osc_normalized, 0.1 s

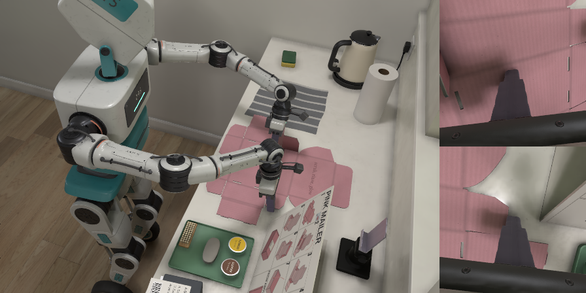R 624 -119 21, 13 -4 -99, -9 -100 2, 0. L 594 102 16, -4 -42 -91, -8 -90 42, 0. Base. Camera 586 -985 1179, -12 68 -72, 98 21 4

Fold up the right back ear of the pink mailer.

[0.000, 0.013, 0.040, 0.064, -0.006, 0.013, 1.00, 0.000, 0.000, 0.000, 0.000, 0.000, 0.000, 1.00, 0.000, 0.000, 0.000]
